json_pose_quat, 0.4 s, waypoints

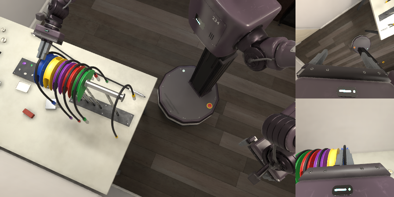R 761 -289 1287, 78 54 -31, 57 -82 0, 8. L 326 497 1414, 0 0 -100, 0 -100 0, 110. Base. Camera 634 339 2220, -15 -24 -96, -84 54 0
{"right": {"position": [0.761, -0.289, 1.287], "rotation": [0.177, -0.772, -0.241, -0.561], "gripper": 0.008}, "left": {"position": [0.326, 0.497, 1.414], "rotation": [0.001, 1.000, 0.000, -0.001], "gripper": 0.110}, "base": [0.000, 0.000, 0.000]}

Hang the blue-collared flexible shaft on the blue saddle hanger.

{"right": {"position": [0.759, -0.292, 1.277], "gripper": 0.020}, "left": {"position": [0.326, 0.498, 1.414]}}
